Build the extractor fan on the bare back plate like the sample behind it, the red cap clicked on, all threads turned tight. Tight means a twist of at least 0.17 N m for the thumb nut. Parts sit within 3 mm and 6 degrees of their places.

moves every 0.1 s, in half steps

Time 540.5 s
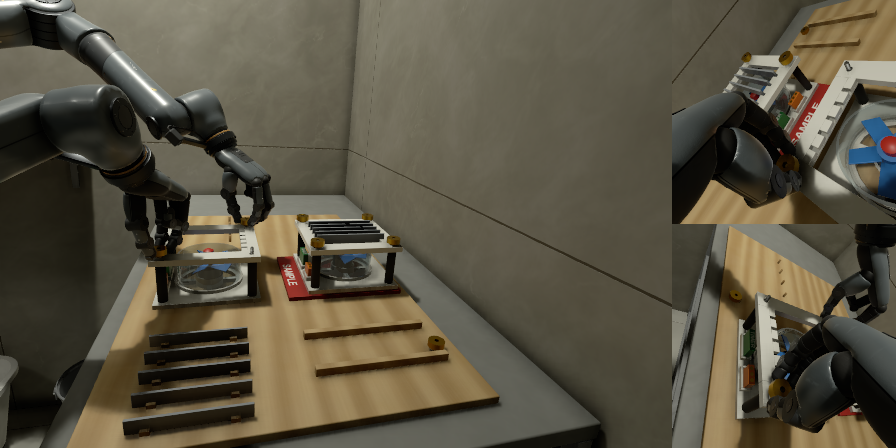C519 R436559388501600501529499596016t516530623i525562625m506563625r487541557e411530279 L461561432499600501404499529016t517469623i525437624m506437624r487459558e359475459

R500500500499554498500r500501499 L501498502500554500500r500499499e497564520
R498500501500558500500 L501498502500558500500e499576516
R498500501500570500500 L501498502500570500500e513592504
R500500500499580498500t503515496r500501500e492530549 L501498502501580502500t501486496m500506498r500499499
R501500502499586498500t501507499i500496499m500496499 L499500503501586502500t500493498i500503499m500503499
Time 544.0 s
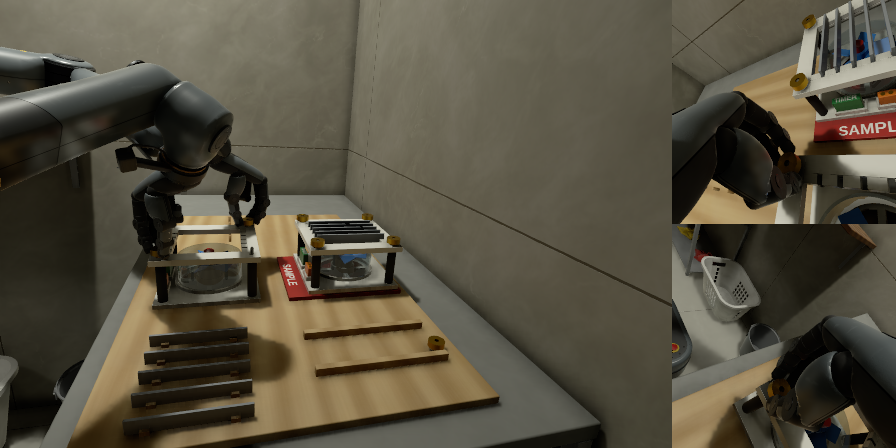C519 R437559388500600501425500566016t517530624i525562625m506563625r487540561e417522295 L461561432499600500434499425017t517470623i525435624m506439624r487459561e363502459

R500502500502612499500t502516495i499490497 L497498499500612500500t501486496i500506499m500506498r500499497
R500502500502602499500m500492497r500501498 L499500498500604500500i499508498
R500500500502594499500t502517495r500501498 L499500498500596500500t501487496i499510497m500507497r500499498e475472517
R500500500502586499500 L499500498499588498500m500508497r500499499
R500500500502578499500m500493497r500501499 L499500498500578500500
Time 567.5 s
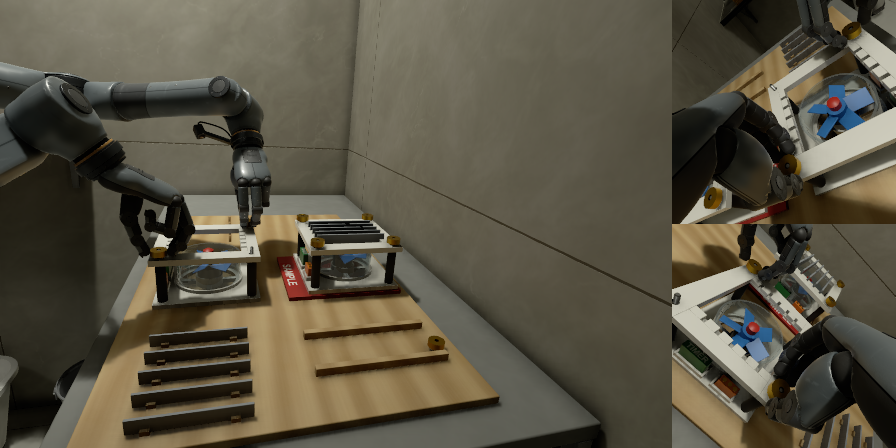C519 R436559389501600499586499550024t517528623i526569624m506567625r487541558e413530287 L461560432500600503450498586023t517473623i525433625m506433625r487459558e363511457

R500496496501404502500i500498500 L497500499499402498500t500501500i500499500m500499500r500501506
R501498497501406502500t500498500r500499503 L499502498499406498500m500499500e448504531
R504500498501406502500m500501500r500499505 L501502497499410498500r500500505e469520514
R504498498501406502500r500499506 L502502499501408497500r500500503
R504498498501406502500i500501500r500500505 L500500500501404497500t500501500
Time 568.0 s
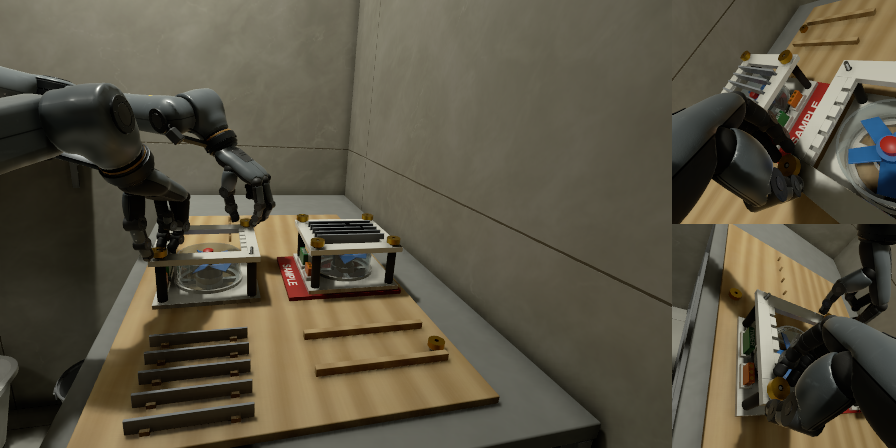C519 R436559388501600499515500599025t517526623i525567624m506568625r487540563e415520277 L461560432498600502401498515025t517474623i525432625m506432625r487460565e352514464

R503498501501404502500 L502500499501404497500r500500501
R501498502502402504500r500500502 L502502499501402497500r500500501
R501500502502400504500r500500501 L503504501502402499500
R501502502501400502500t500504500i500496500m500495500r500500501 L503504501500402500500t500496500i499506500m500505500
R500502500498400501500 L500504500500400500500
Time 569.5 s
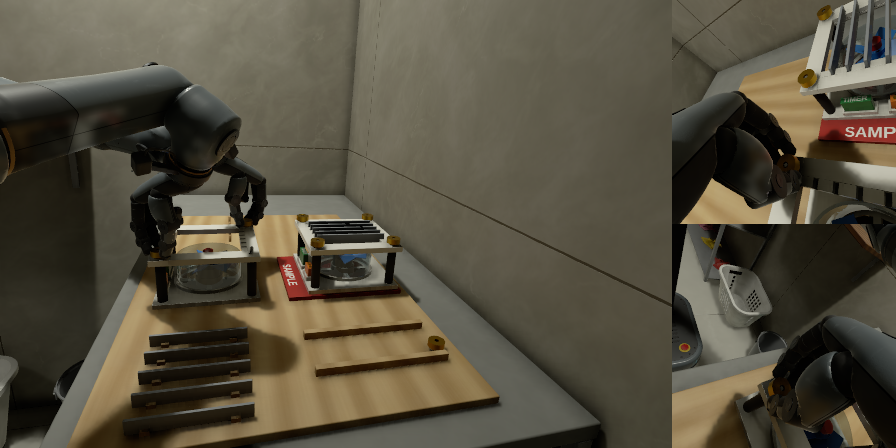C519 R437560388500600500421500562015t516532623i525564624m506563624r487540562e419516298 L461561432499600501439500421014t518469623i525438625m506439624r487460562e364521452

R497498499502562499500t503524491i499488496m500487494r500500497e497504437 L499498498500564500500r500500497
R498498501502564499500t504526489i499486495m500485493 L499498498498564501500t501474490m500511496
R498498501502562499500r500501497 L499498498498562501500t500481493i499513496m500508497r500499497e465482532
R500498500502562499500i499487496m500486494 L499498498500562500500
R500498500502562499500r500501498 L497498499500562500500t500479492i499514495m500509496
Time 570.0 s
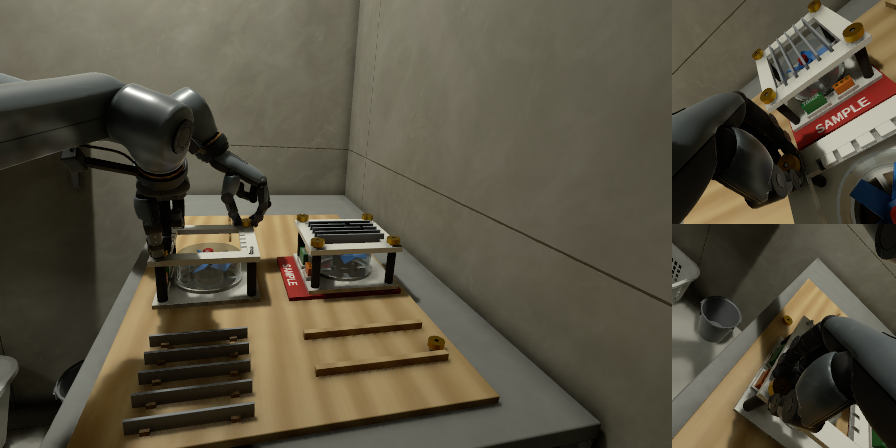C519 R437560388500600501469500595014t516532623i525564624m506562624r487541558e417517282 L461561432498600502405499469015t518469623i525437625m506439624r487459558e355518461

R500498500500562500500 L497498499498562501500t500476491i499516494m500511495r500499499
R498498501500556500500 L499498498498556501500t501474489i499518493m500512494r500498499
R500498500502538499500r500501499 L499498498500538500500t501473489m500513494
R500498500502526499500 L499498498500526500500
R499500498500500500500 L499498498500500500500t500473489
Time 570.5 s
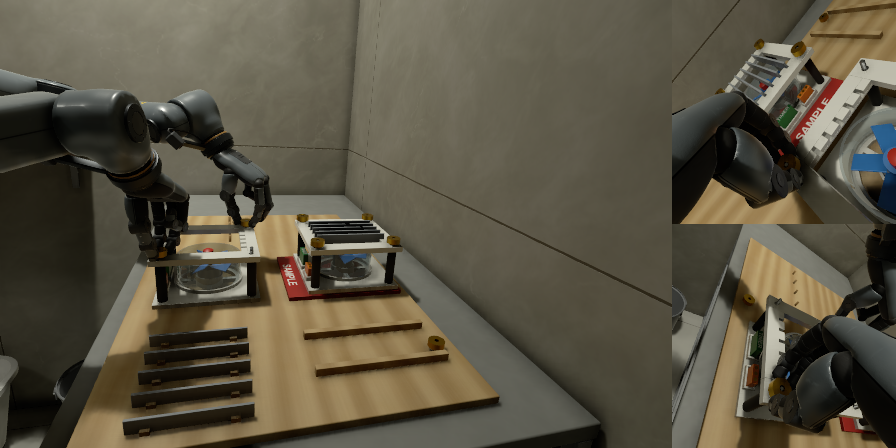C519 R436560388501600501512499599014t515532623i525564624m506562624r487542557e415518276 L461561432499600502401499512014t519469623i525438625m506439624r486457556e352515464

hold
hold
hold
hold
R500498500500504500500 L499498498500502500500
R502498499500518500500 L499498498498516501500t499472489m500512495
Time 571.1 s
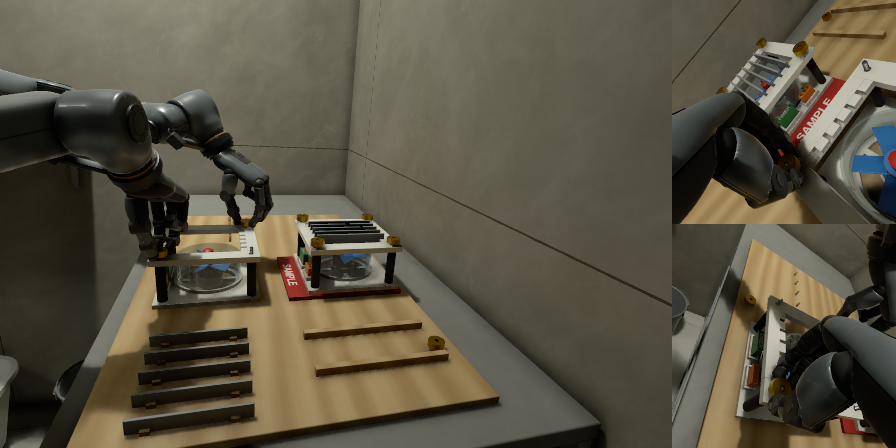C519 R436560388500600501509499600014t515532622i525564624m506562624r486542557e415518277 L461561432500600502400499508014t519469623i525438625m506439624r486457556e352515464

R503498501499534498500 L497496499498532501500
R503498501499540498500t506526489m500486493r500501500 L497496499498538501500
R503498501500538500500 L499496498500536500500
R500498500500526500500 L499496498500524500500
R500498500
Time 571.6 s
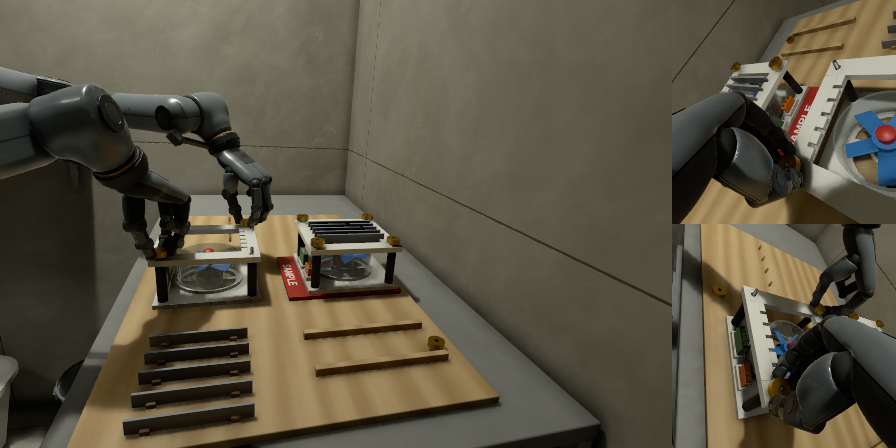C519 R436560388500600500538499592014t515531623i525563624m506561624r486543556e414521277 L461561432500600501407499536014t519468623i525437625m506439625r486457556e352514464

Lt498473488m500512494
Rt508527489m500488494
L499498498500500500500
hold
L497498499
hold
Rt506524491i499489496m500490496 Lt498477491i499516494m500511495
R500498500502498499500t502510497i500495498m500496498 Lt499490497i500507498m500505498
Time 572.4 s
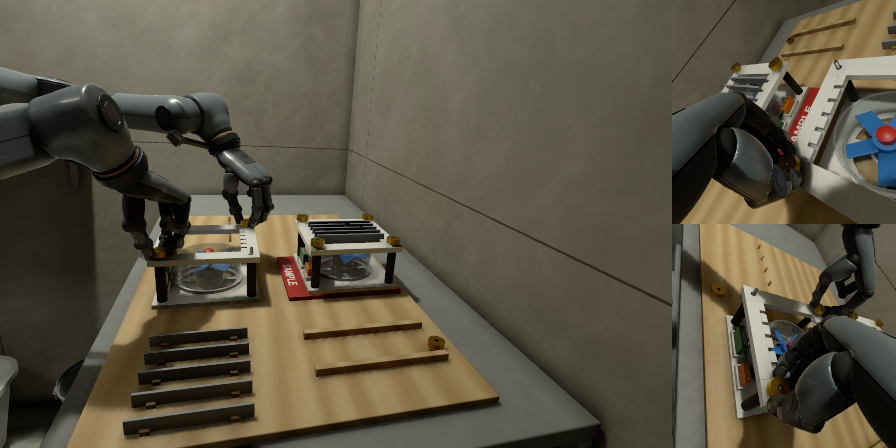C519 R437560388501600501538499592014t517531623i525564624m506560623r486543556e414521277 L461561432500600501407500536014t518468623i525437625m506439624r486457556e352514464

R500498500500496500500t499500500i500501500m500501500 L496496500501498502500t500501500i500499500m500499500
Rt500499500m500502500 Lt500501500i500499500
Rt500498500i500501500m500502500 Lt500502500i500499500m500499500
Rt500499500i500502500m500503500 Lt500502500i500499500m500498500
Rt500496500i500505500m500505500 Lt500504500i500497500m500495500
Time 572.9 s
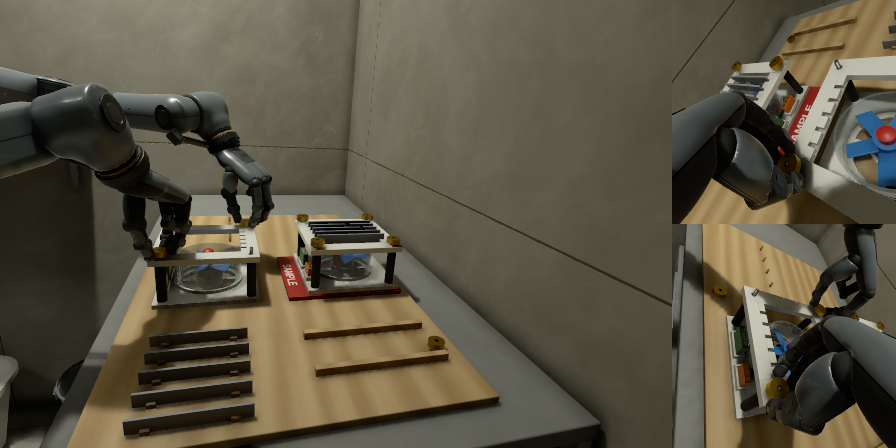C519 R437560388501600500537499593021t516528623i525566624m506564624r486543556e414521277 L461561432499600501406499535020t518471623i525433625m506435625r486457556e352514464

Rt500495500m500506500r500498504 Lt499506500i501495499m500493499r500501505
R498498501i500503500m500505501r500499505 Li500496499m500493499
R498494501r500499505 L498494501m500497500r500501505
R500488500m500502501r500499506 L499488503r500501505
R506474495 L495478503m500501500r500501505
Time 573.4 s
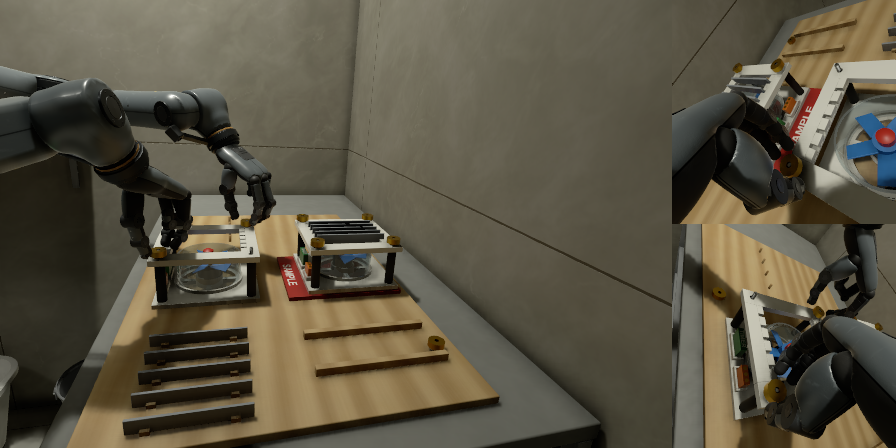C519 R437558388501600500537499593030t516523623i526570624m506570625r487541564e414520277 L461559432499600501406499535031t518476623i526429624m506429625r487459563e352513464

R512460485r500499504 L486468503i500501500m500501500r500501504
R533462463500508500500t501500501 L459472508500498500500t499500501
R557470440500518500500 L430486513500496500500r500501501
R568478427500522500500 L412498516498494501500
R573484422500524500500 L406504519498494501500
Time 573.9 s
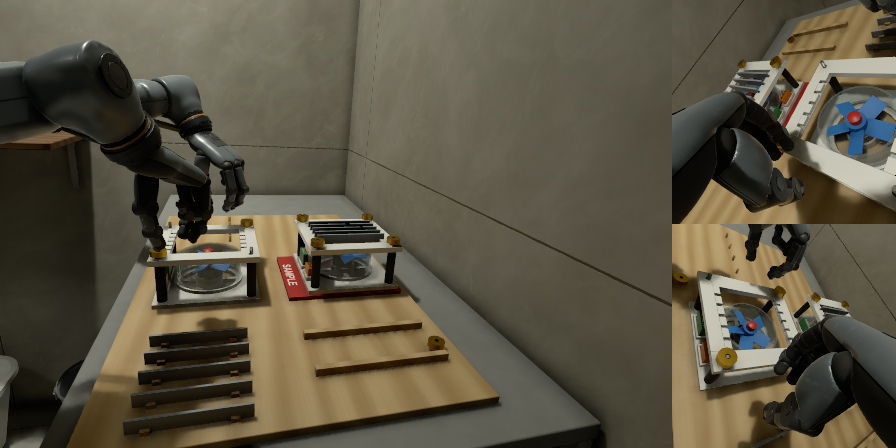C519 R450549375501600500549499587030t517523624i526570624m506570625r487540566e413515269 L444555435500600501405499532030t517477624i526430624m506430625r487460566e339509471

R574488421500524500500 L406514519498494501500
R575490423500524500500 L408522518498494501500
R575494423500524500500e485482467 L414530517498494501500e417452513
R574496421500524500500e487482471 L419540517498494501500e428450503
R573498422500524500500e488488477 L437550512
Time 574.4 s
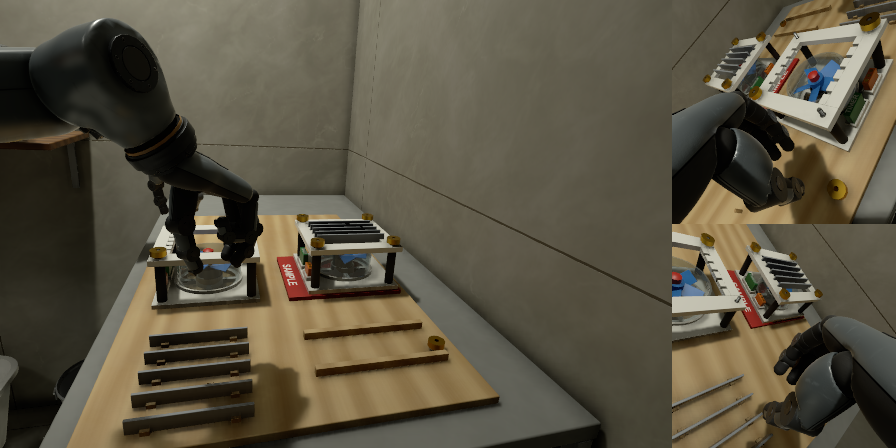C519 R471547353500600501567499574030t517523624i526570624m506570625r487540566e409511259 L420563440500600500403500526030t517477624i526430624m506430625r487460566e315498475

R570502426500524500500e492490484 L459556508500498500500
R556512442500516500500 L480546506500498500500
R537522463500508500500 L492532502
R520516481499504498500 L498516501
hold
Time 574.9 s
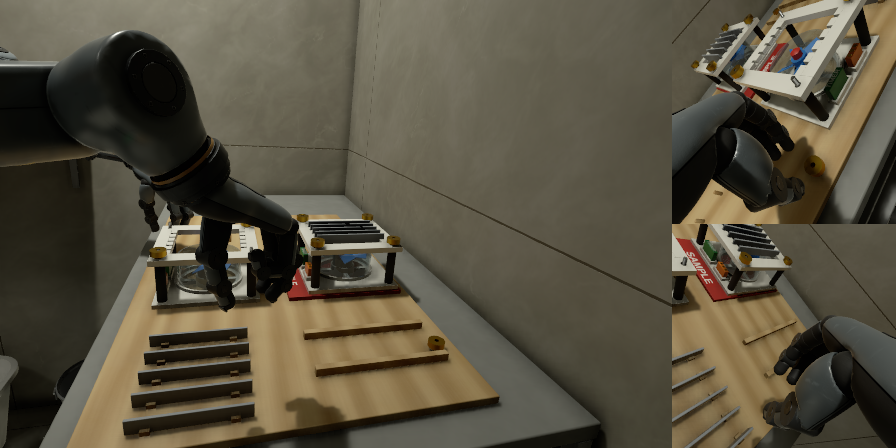C519 R482551342500600501575499566030t517523624i526570624m506570625r487540566e407510256 L416572440500600499403500525030t517477624i526430624m506430625r487460566e311498475

hold
hold
L503518487
L503536476
L502546479
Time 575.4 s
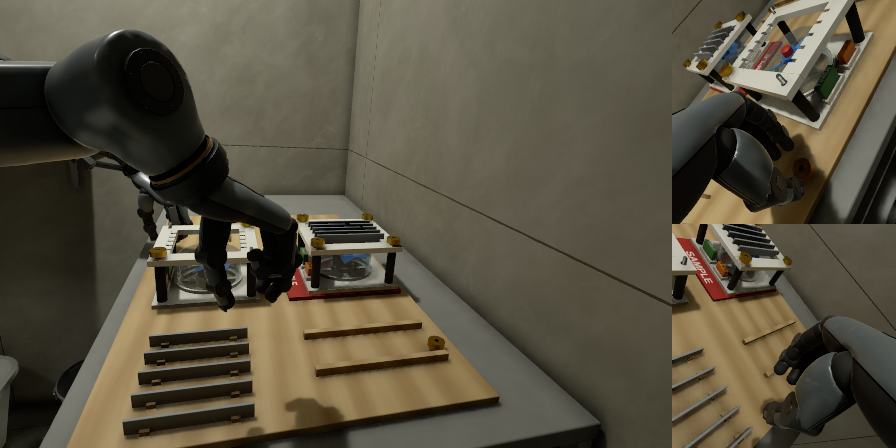C519 R482550342501600501575499566030t517523624i526570624m506570625r487540566e407510256 L417577437500600499403500525030t517477624i526430624m506430625r487460566e312503474

L501544488t500496500i500502500m500503500
L500530496t500494500i500504500m500505500
Lt500494500m500505500
L500502500t500494500i500504500m500505500
Lt500494499i500504500m500505500
Lt500499499i500504500m500503500
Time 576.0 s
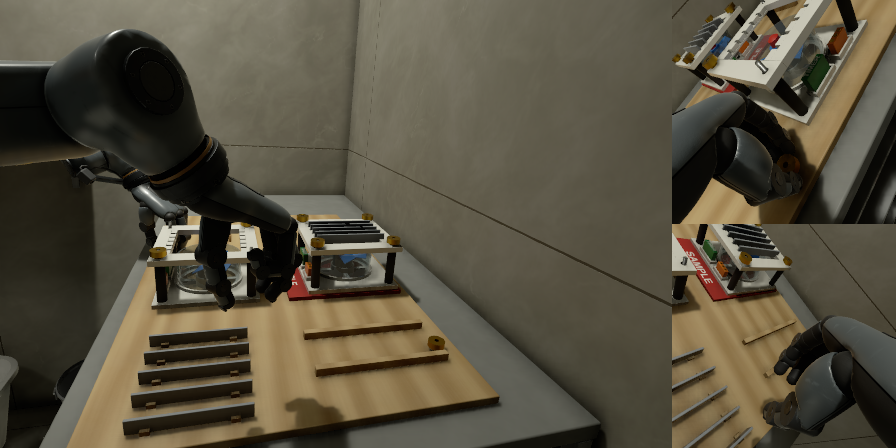C519 R482550342501600501575499566030t517523624i526570624m506570625r487540566e407510256 L417582436500600499403500525019t517470624i525435624m506435625r487460566e313508474

Li500504500m500500499
Lt501494499i500501500m500503499
Lt501486497i500503499m500506498r500499498
Lt502484496i500504498m500507498r500500497
Li500505498
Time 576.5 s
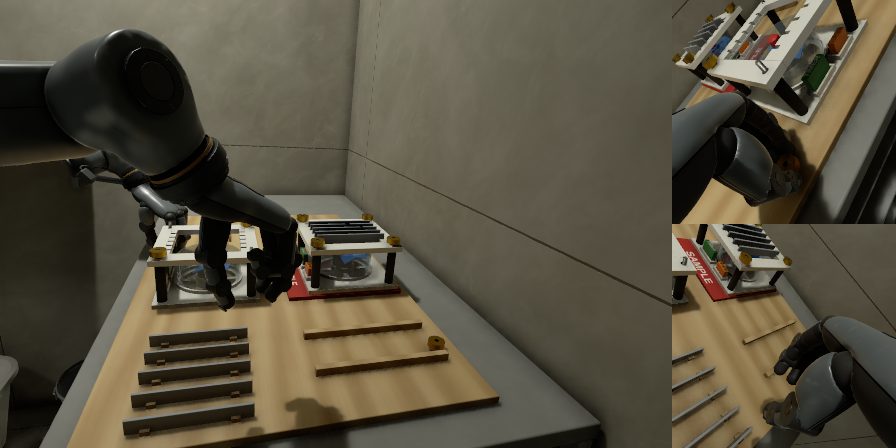C519 R482550342501600501575499566030t517523624i526570624m506570625r487540566e407510256 L417582436500600499403500525017t517469624i525436625m506436625r487460565e313508474

L500496500i500506498m500508497r500500497
L500478500i499507498r500500497
L501454497500498500500t501486496
L505432488500488500500r500500497
R499500498 L512416480500480500500
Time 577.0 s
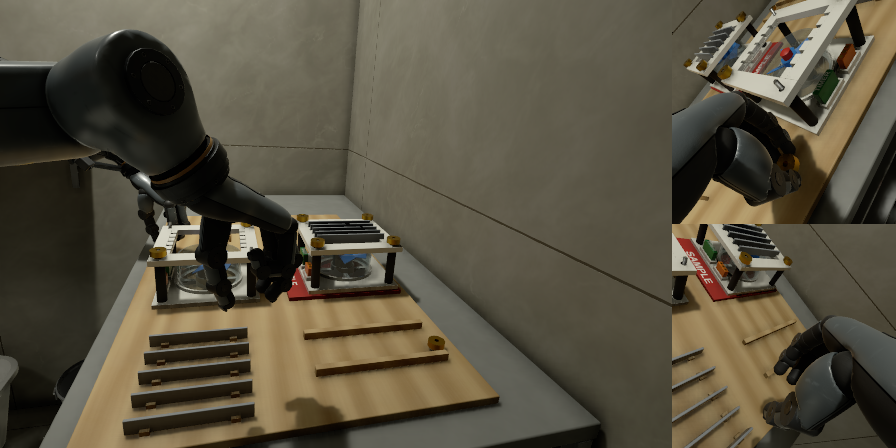C519 R482550342501600501575499566030t517523624i526570624m506570625r487540566e407510256 L417575436500600499403500523016t517468624i525436624m506436625r487460561e313503474

L522414468500476500500t502484495i499508498m500509496r500499497
L530420458500474500500t502483495m500510496
L534438449500478500500t502482494i499509498r500499498
L533462447500482500500r500499499
L524488463500488500500r500499499
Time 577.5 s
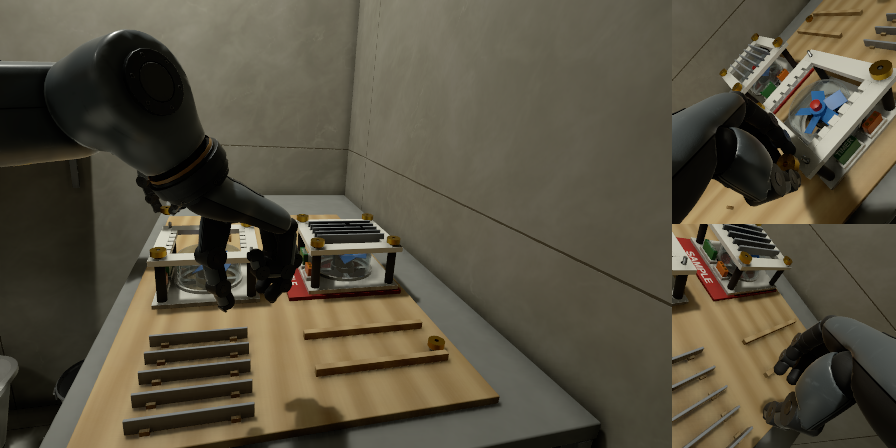C519 R482551342501600501575499566030t517523624i526570624m506570625r487540566e407510256 L425555424500600499400500500015t516468623i525436625m506437625r487458557e324508474

L511508483
L502510495
hold
hold
hold
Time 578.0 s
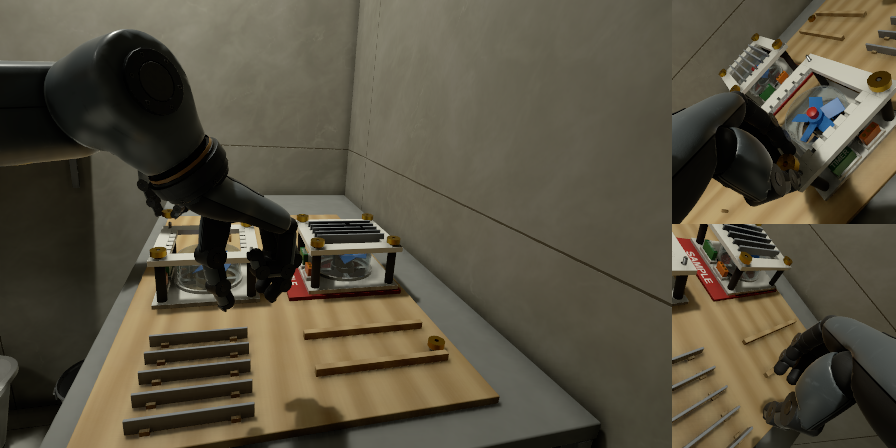C519 R482550342501600501575499566030t517523624i526570624m506570625r487540566e407510256 L427556421500600499400500498015t516468623i525436625m506437625r487458557e327511473

hold
L500504500
L499508503
L499508503
L501508502
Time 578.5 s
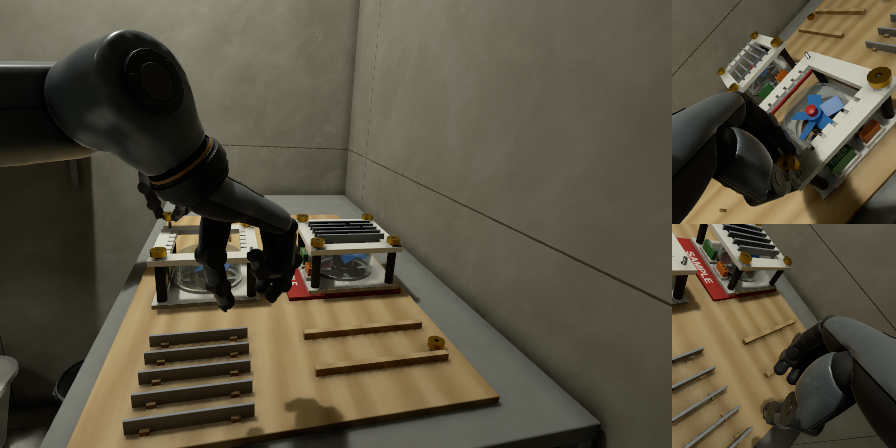C519 R482550342501600501575499566030t517523624i526570624m506570625r487540566e407510256 L427558422500600499400500498015t516468623i525436625m506437625r487458557e327511473

L500508500
L500508500
L500508500e500498500
L500508500e500498500
L499508498
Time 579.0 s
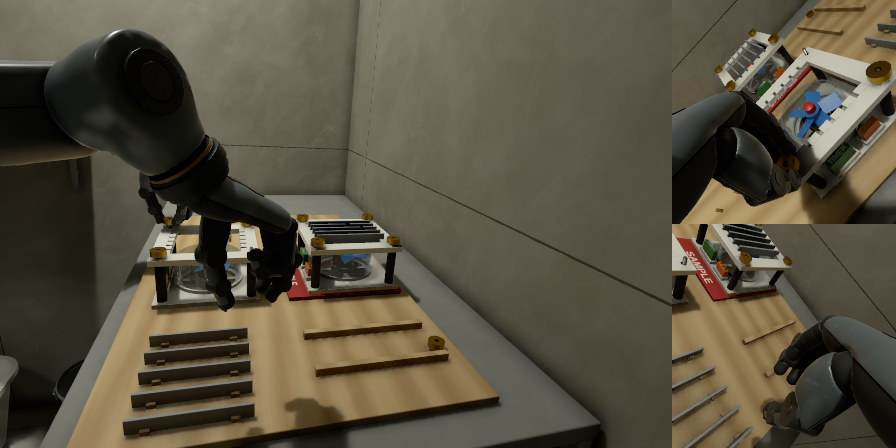C519 R482550342501600501575499566030t517523624i526570624m506570625r487540566e407510256 L427560422500600499400500498015t516468623i525436625m506437625r487458557e327512473

L499508498
L500504500
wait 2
L500504500t501491497i500504498m500505498
Lt500499500i500500501m500501500
Lt500501500i500499500m500499500
Lt500501500i500498500m500498500
Lt500501500i500498500m500498500
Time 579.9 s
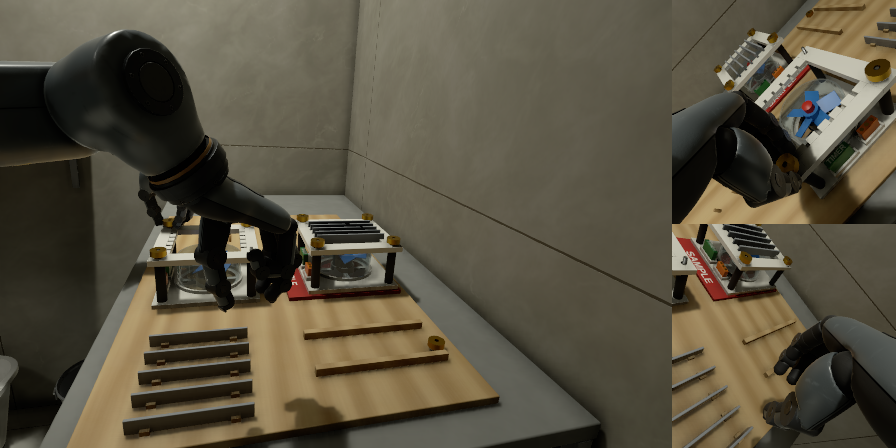C519 R482551342501600501575499566030t517523624i526570624m506570625r487540566e407510256 L427561422500600499400500498019t516471624i525435625m506435625r487458557e327512473

L498500501t500502500i500497500m500497500
L498492501t500506500i500495500m500495500r500501504
L500484500t501505500i500497500r500502506
L500474500m500498500r500502507
L500468500r500501506
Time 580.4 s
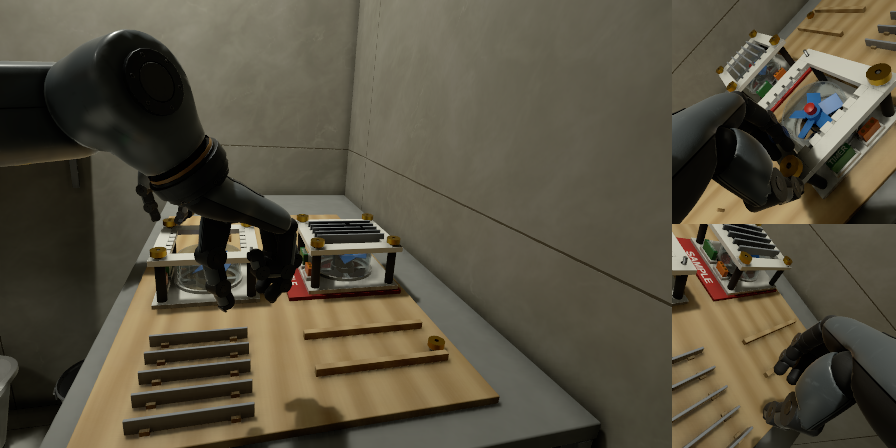C519 R482550342501600501575499566030t517523624i526570624m506570625r487540566e407510256 L427558422500600499400500498029t517476624i526431625m506430625r487460562e326511473

L502468499m500501500
L500472500
L500482500r500500501
hold
hold
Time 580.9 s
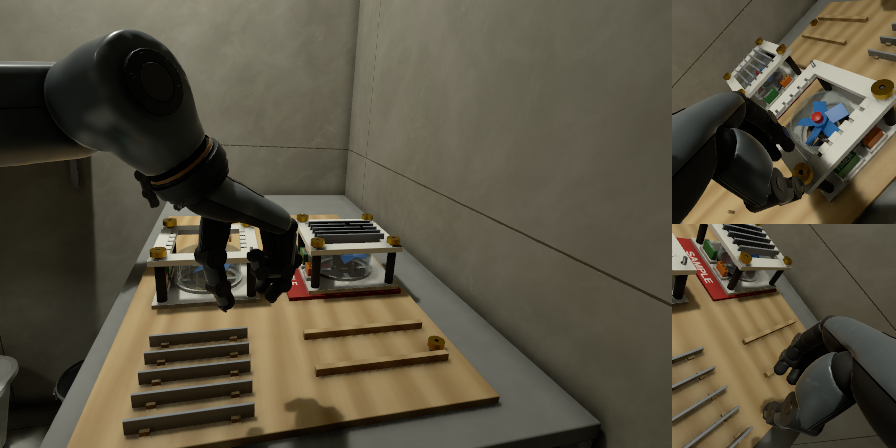C519 R482550342501600501575499566030t517523624i526570624m506570625r487540566e407510256 L427552422500600499400500498029t517476624i526431625m506431625r487460566e327508473

hold
B504500500
B515500499
B530500498
B544500498
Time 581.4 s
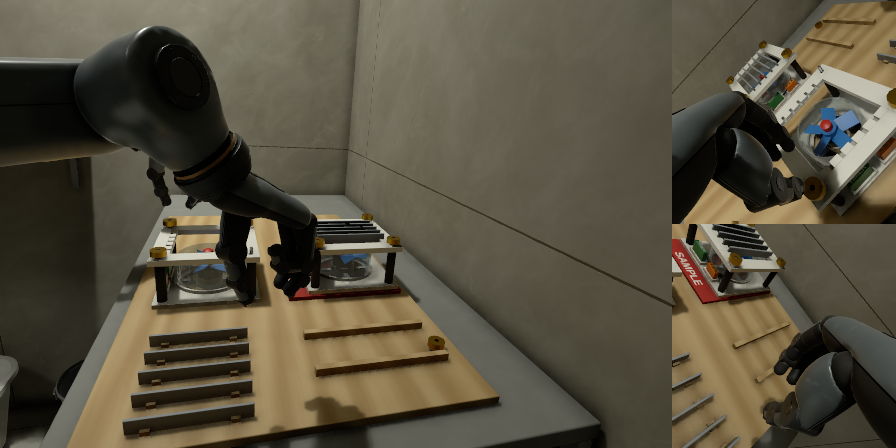C519 R487549343502600501575498566030t517523624i526570624m506570625r487540566e413510257 L432551423501600500400501498029t517476624i526431625m506431625r487460566e334508475

L511508503 B551500497
B553500497
B548500497
B538500497
B524500498
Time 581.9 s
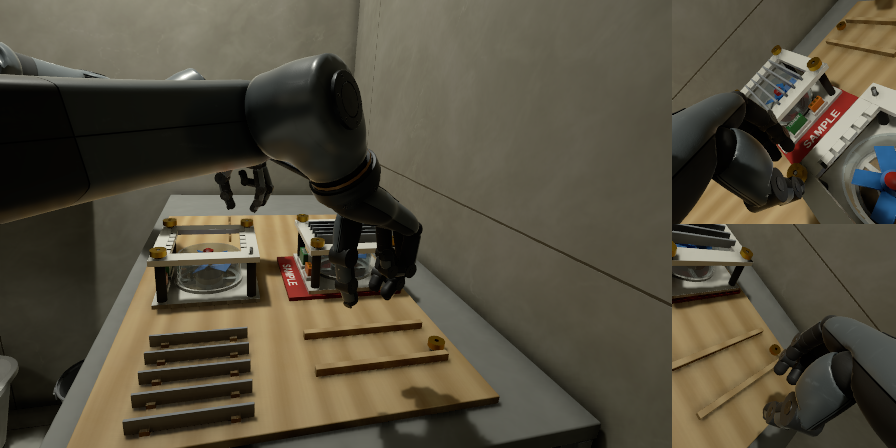C519 R516551350500600501576499565030t517523624i526570624m506570625r487540566e438510263 L461553430499600499400499499029t517476624i526431625m506431625r487460566e360508482

hold
hold
hold
hold
hold
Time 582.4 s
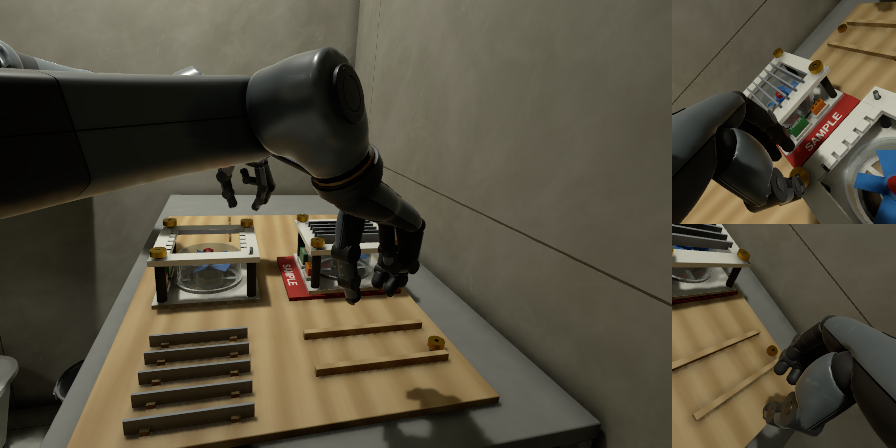C519 R515550349501600501576499565030t517523624i526570624m506570625r487540566e440510264 L461552430500600499400500500029t517476624i526431625m506431625r487460566e362508483

hold
hold
hold
hold
hold
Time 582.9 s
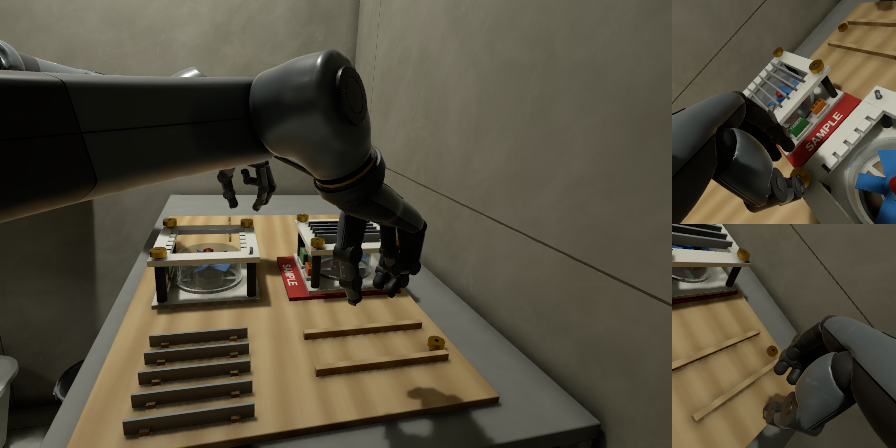C519 R516550350501600501576499565030t517523624i526570624m506570625r487540566e440510264 L461552430500600499400500499029t517476624i526431625m506431625r487460566e362508483

R516498510 L496494518
R533498521500502500500 L486486539
R550506533500506500500 L476484559500498500500
R564516541500510500500 L469488576500496500500
R570526545500512500500 L468492586500496500500
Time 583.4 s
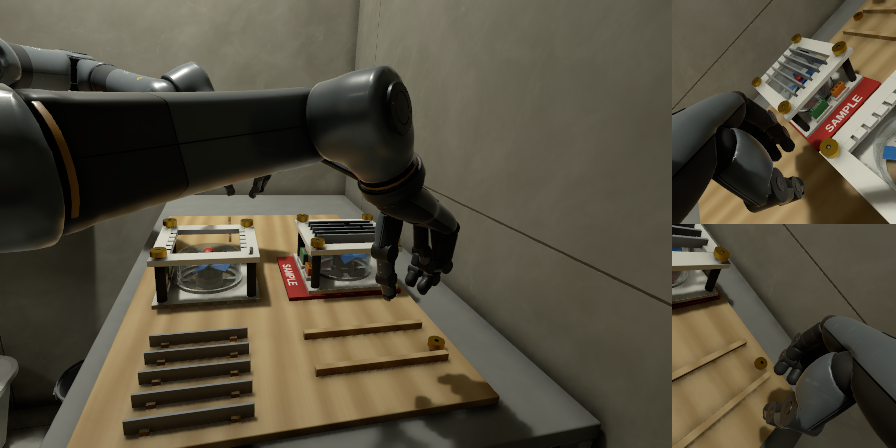C519 R528553357500600501579500561030t517523624i526570624m506570625r487540566e446512275 L456549444500600500400500498029t517476624i526431625m506431625r487460566e351498484

R572534544499512498500 L470494590500496500500
R568542541499512498500 L468496591500496500500
R562550538501512497500 L467498589500496500500
R549554529501510497500 L467498589500496500500
R532554519501508497500 L467500589501494502500
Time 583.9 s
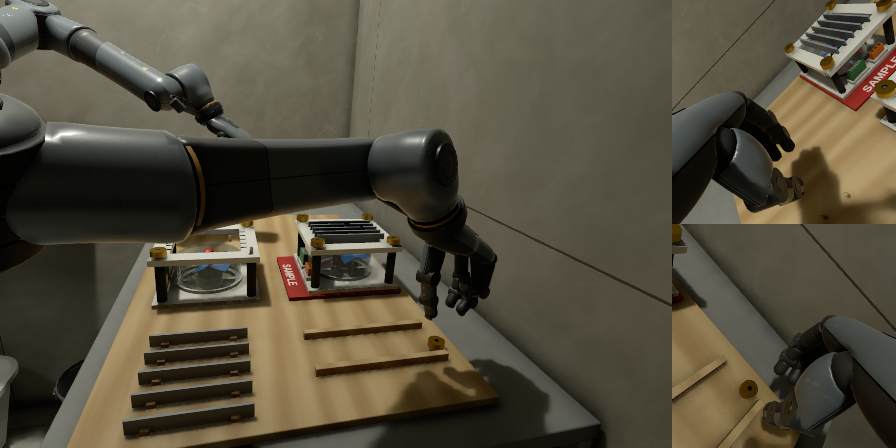C519 R544564367499600501584500554030t517523624i526570624m506570625r487540566e452515299 L448548467500600499400500494029t517476624i526431625m506431625r487460566e337474479

R516542510 L467504584
R505526502 L470508578500496500500
R501512497 L478514558
L486520534
L494516514
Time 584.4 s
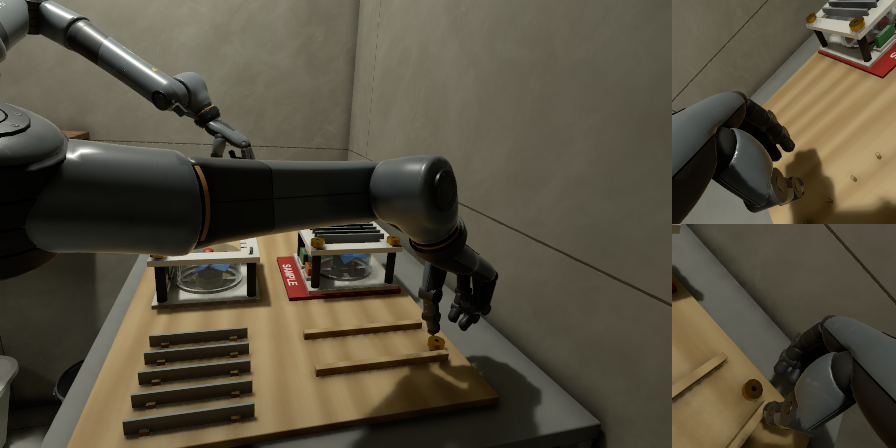C519 R546571368500600502586499552030t517523624i526570624m506570625r487540566e451518304 L441552485500600499400500491029t517476624i526431625m506431625r487460566e335467475

hold
L500500500
hold
R499502503
R497518513
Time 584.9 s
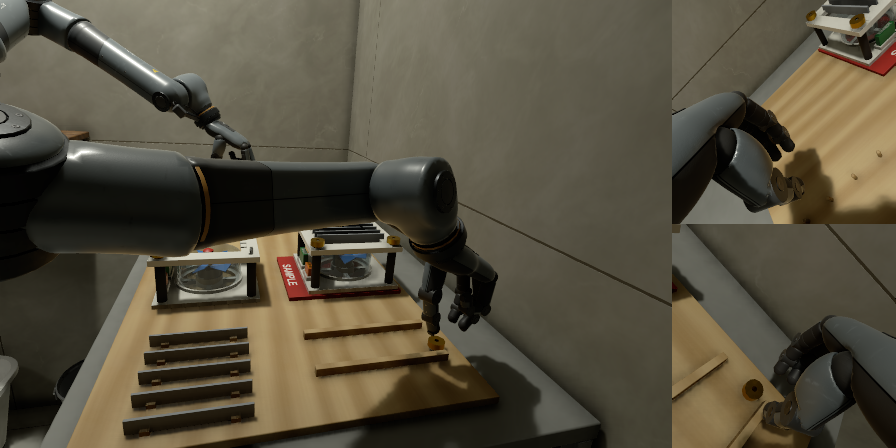C519 R546571368500600502586499552030t517523624i526570624m506570625r487540566e451518304 L441552485500600499400500491029t517476624i526431625m506431625r487460566e335467475

R496534522
R496542518498502501500
R497542511t500504500i500498501m500497500
R498528505t500506500i500496501m500495500
R498512501t500506500i500496500m500495500
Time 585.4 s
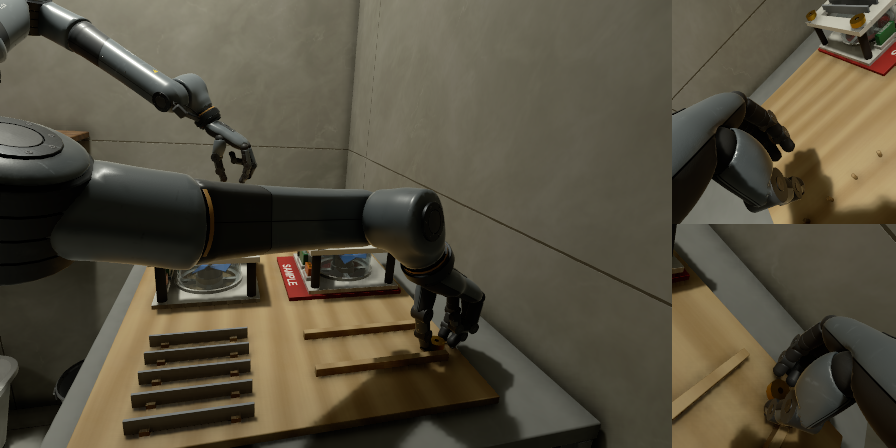C519 R545581372500600501586500551024t517527624i525568625m506567625r487540566e450521310 L441552485500600499400500491029t517476624i526431625m506431625r487460566e335467475

Rt500506500i499493500m500495500
Rt500505500i499493500m500495500
Rt500501500m500499500
Rt500505498i500498499m500498499
Rt501513496i500496498m500495498r500500498
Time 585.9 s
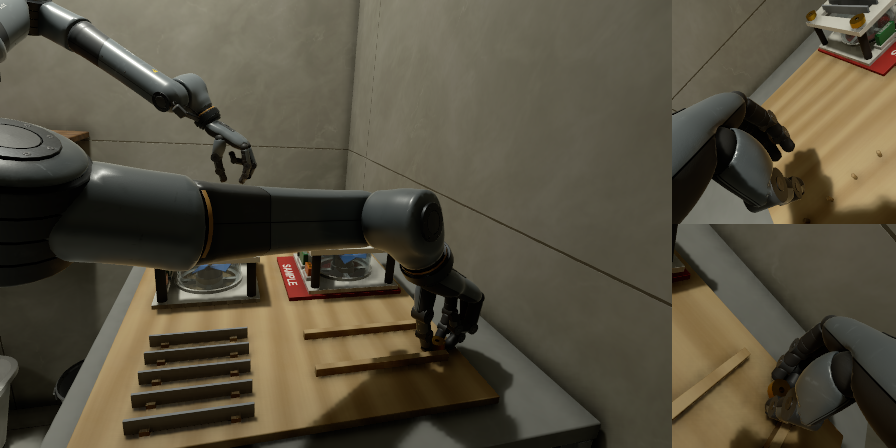C519 R545581372500600501586500551018t517529624i525563625m506564625r487540566e450521310 L441552485500600499400500491029t517476624i526431625m506431625r487460566e335467475

Rt502519494i500494497m500493497r500500497
R500500500t502517495i499492497m500492497
Rr500500497
R500496500t502517495i499491497m500491496r500500497 L498498496i500499500m500499500
R495478503500498500500e504488482 L494494479500506500500
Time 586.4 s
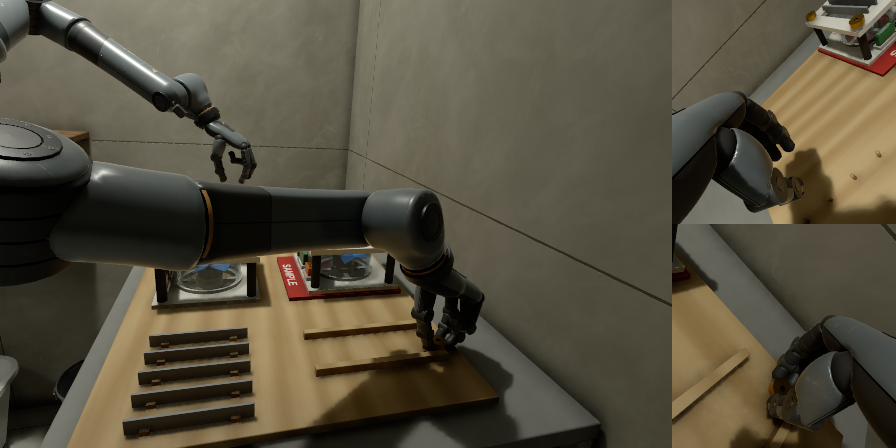C519 R545581372500600501586500551015t517531623i525563624m506564625r487541562e450521310 L441552485500600499400500492029t517476624i526430625m506430625r487460566e335467475

R485458506500496500500r500500497 L490488458500518500500
R463448512500484500500t502518494 L485488440500538500500
R440446519500472500500r500501497 L484490429500558500500
R428452526500466500500t502519494 L484494425500566500500
R422460531501464502500 L484496425498568501500
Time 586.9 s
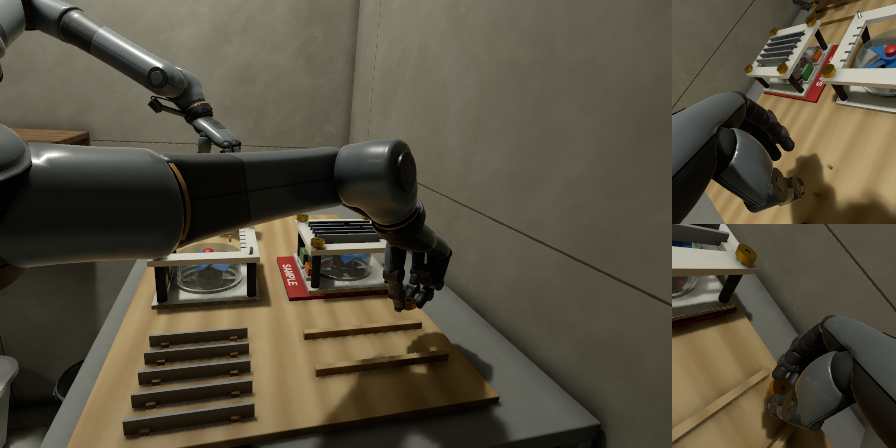C519 R530567377501600501573499569015t517531623i525563624m506563624r487541558e451518297 L437550467500600500407500537030t517476624i526430625m506430625r487460566e333465474

R419468530501464502500r500501498 L484498425499568503500
R416468529501464502500 L484498425500570500500
R414472530499464503500e497486472 L484498425500570500500
R413474531499464503500 L483500423498570501500
R414476533500464500500 L484502425498568501500
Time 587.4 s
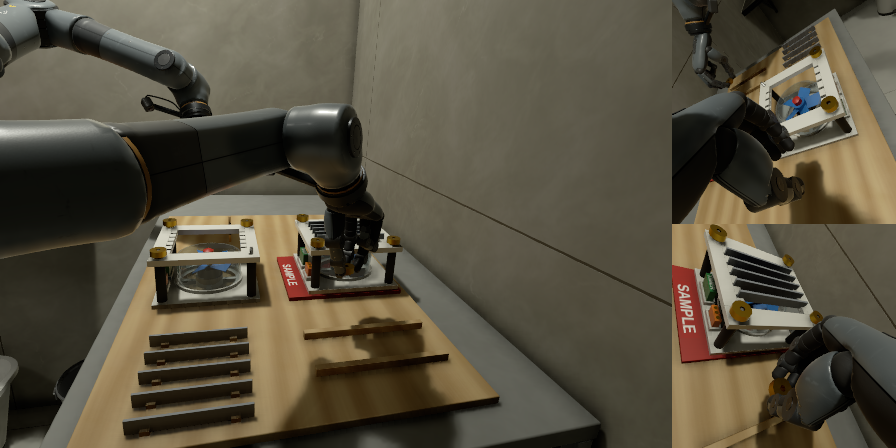C519 R509559384500600500549499587015t517531623i525563624m506563624r486542556e449516288 L433549448500600500444500583030t517476624i526430625m506430625r487460566e338474479

R414480533501464502500 L484502425499568503500
R414480533501464502500 L484504425501568502500
R414482533501464502500 L483506428500566500500
R413484531500464500500 L484508429498560501500e559552510
R414486533500466500500 L488510437498550501500e555548506
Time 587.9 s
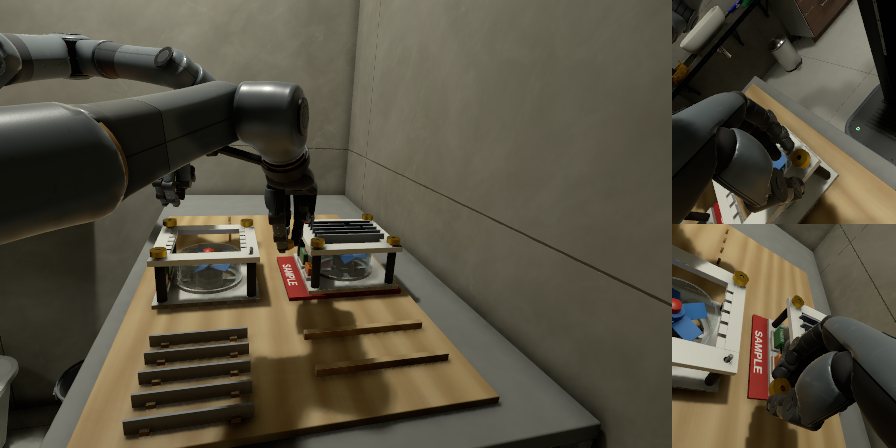C519 R483554394501600501513499599015t517531623i525563624m506563624r486542556e449516286 L428551426500600500508500600030t517476624i526430625m506430625r487460566e352489484

R421492529499470503500 L491514460500530500500e537532501
R431496524499474503500 L495516482
R456504516500486500500 L498510496
R481508507
R496508502501500502500
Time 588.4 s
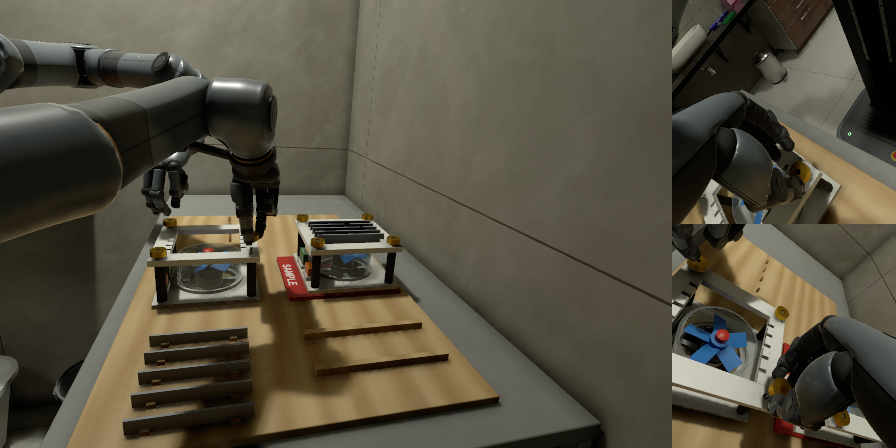C519 R470554398501600500499500600015t517531623i525563624m506563624r486542556e449517288 L427554422500600500517500599030t517476624i526430625m506430625r487460566e356494484

hold
hold
hold
hold
R499502498
R499504498
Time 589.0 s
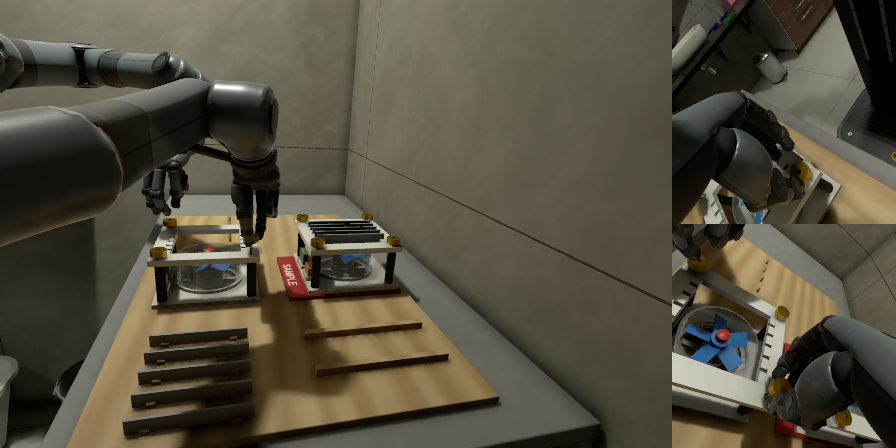C519 R470555398500600501498499600015t517531623i525563624m506563624r486542556e449517288 L427554422500600500517500599030t517476624i526430625m506430625r487460566e356494484

R499506498
R499508498
R500508500
R500508500
R500508500
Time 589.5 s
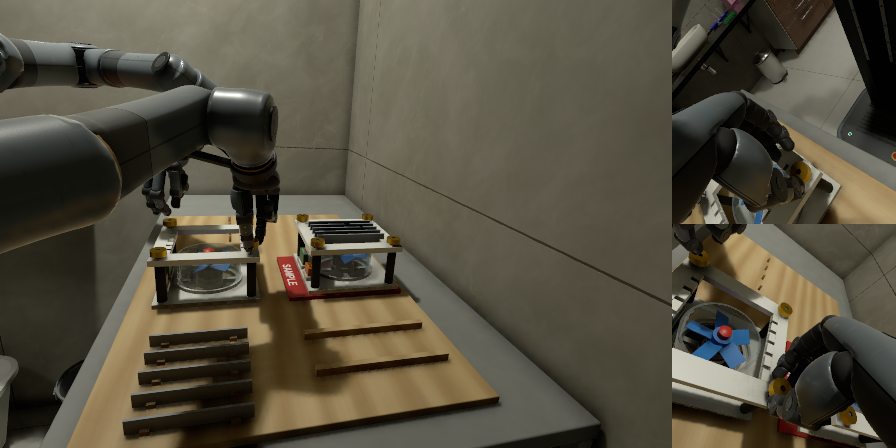C519 R470557398500600501498499600015t517531623i525563624m506563624r486542556e449518288 L427554422500600500517500599030t517476624i526430625m506430625r487460566e356494484

R499508498
R497510499 L499500498
R498508501t503518494m500491496r500501500
R500504500
L500500500
hold
